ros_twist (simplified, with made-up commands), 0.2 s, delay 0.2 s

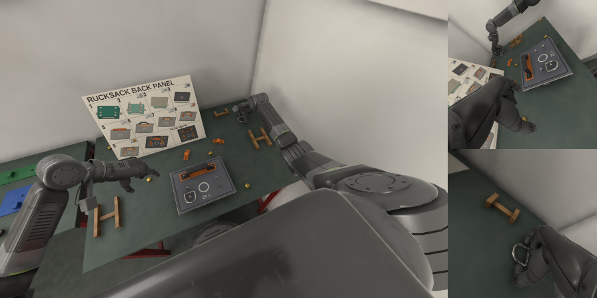R 609 -373 848, -1 0 -100, 100 -6 -1, 31, tips 15 15 108, 16 79 109, 6 43 74, -10 40 66, -22 39 60. L 360 151 958, 0 0 -100, -27 96 0, 55, tips 15 1 125, 15 -94 126, 6 -44 74, -10 -40 66, -21 -39 59. Base. Head -23 55. Camera 58 -28 1465, 53 -22 -82, -39 -92 0

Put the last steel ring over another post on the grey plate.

right_twist: {linear: {x: 0.000, y: 0.000, z: 0.000}, angular: {x: 0.00, y: 0.00, z: 0.00}}
right_gripper: {position: 0.022}
right_thumb: {thumb_x: -0.001, thumb_y: 0.008, thumb_z: -0.001}
right_index: {index_x: -0.001, index_y: -0.016, index_z: -0.006}
right_middle: {middle_x: 0.000, middle_y: 0.000, middle_z: -0.008}
right_ring: {ring_x: 0.000, ring_y: 0.000, ring_z: -0.009}
right_little: {little_x: 0.001, little_y: 0.002, little_z: -0.010}
left_twist: {linear: {x: 0.000, y: 0.000, z: 0.000}, angular: {x: 0.00, y: 0.00, z: 0.00}}
left_gripper: {position: 0.055}
left_thumb: {thumb_x: 0.000, thumb_y: 0.000, thumb_z: 0.000}
left_index: {index_x: 0.000, index_y: 0.000, index_z: 0.000}
left_middle: {middle_x: 0.000, middle_y: 0.000, middle_z: 0.000}
left_ring: {ring_x: 0.000, ring_y: 0.000, ring_z: 0.000}
left_little: {little_x: 0.000, little_y: 0.000, little_z: 0.000}
cmd_vel: {linear: {x: 0.000, y: 0.000}, angular: {z: 0.00}}
head: {pan: 0.00, tilt: 0.00}
